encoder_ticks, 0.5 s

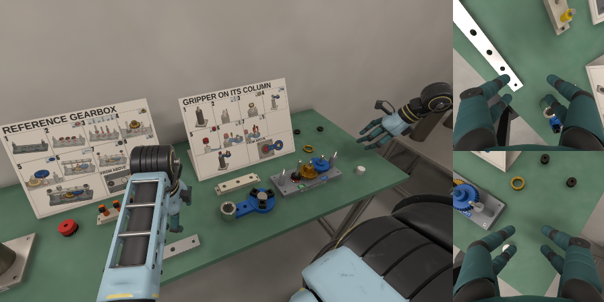R joints 52 89 -65 129 -103 52 -81, 437 -278 110, 41 27 -87, 55 -84 0, 39, tips 19 -28 131, 19 28 131, -19 28 131, -19 -28 131. L joints -15 72 19 115 -105 91 -14, 405 421 110, 15 -4 -99, 83 -53 15, 56, tips 19 36 131, 19 -36 131, -19 -36 131, -19 36 131. Torso joints 656. Base. Camera 71 406 588, 70 -27 -66, -38 -93 -3
2644,3066,1311,3519,880,2636,1124,39,19,-28,131,19,28,131,-19,28,131,-19,-28,131,1875,2866,2262,3356,851,3079,1888,56,19,36,131,19,-36,131,-19,-36,131,-19,36,131,656,0,0,2048

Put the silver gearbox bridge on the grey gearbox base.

2644,3065,1311,3518,879,2637,1125,40,19,-28,131,19,28,131,-19,28,132,-19,-28,132,1798,2807,2343,3229,793,3128,1988,56,19,36,131,19,-36,131,-19,-36,131,-19,36,131,656,0,0,2048
